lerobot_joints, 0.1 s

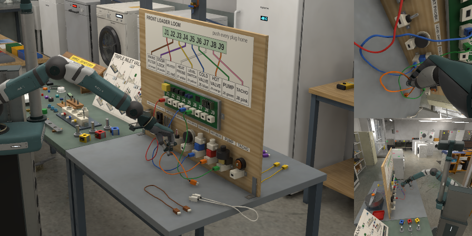R joints -81 54 72 7 -44, 196 739 103, 46 21 -86, -41 91 0, 0, tips 15 42 125, 16 53 126, 6 44 69. Torso joints 668. Base. Camera 2286 464 995, -93 14 -33, 15 99 -1
{"j1.pos": -80.5, "j2.pos": 54.3, "j3.pos": 71.9, "j4.pos": 7.3, "j5.pos": -43.9, "grip.pos": 0, "thumb_x.pos": 15.4, "thumb_y.pos": 42.0, "thumb_z.pos": 125.3, "index_x.pos": 16.3, "index_y.pos": 53.3, "index_z.pos": 126.0, "middle_x.pos": 6.4, "middle_y.pos": 43.7, "middle_z.pos": 68.5, "t1.pos": 668.4, "forward.pos": 0.0, "left.pos": 0.0, "turn_left.pos": 0.0}

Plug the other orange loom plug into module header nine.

{"j1.pos": -79.5, "j2.pos": 52.8, "j3.pos": 69.6, "j4.pos": 11.2, "j5.pos": -43.9, "grip.pos": 0, "thumb_x.pos": 15.4, "thumb_y.pos": 50.0, "thumb_z.pos": 122.8, "index_x.pos": 17.4, "index_y.pos": 45.2, "index_z.pos": 123.4, "middle_x.pos": 6.4, "middle_y.pos": 43.7, "middle_z.pos": 68.9, "t1.pos": 668.4, "forward.pos": 0.0, "left.pos": 0.0, "turn_left.pos": 0.0}
